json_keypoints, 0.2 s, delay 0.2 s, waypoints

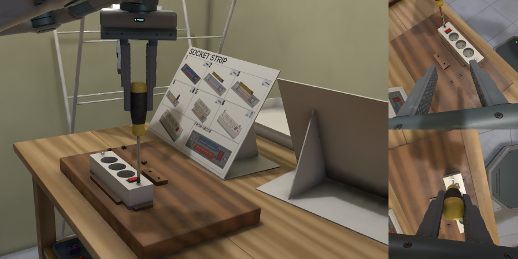R 538 -216 246, 0 -1 -100, -96 28 0, 29. L 613 18 263, -26 -61 -75, -92 39 0, 56. Base. Camera 276 -952 463, 44 84 -32, 89 -45 5
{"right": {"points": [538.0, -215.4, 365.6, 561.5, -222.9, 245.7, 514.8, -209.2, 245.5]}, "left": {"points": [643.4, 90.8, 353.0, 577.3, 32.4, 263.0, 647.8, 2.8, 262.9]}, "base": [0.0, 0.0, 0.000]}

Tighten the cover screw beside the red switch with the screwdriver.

{"right": {"points": [537.9, -214.9, 363.6, 545.7, -233.6, 243.8, 531.6, -197.5, 243.5]}, "left": {"points": [642.9, 90.8, 352.5, 576.9, 32.2, 262.6, 647.4, 2.6, 262.7]}, "base": [0.0, -0.2, -0.001]}
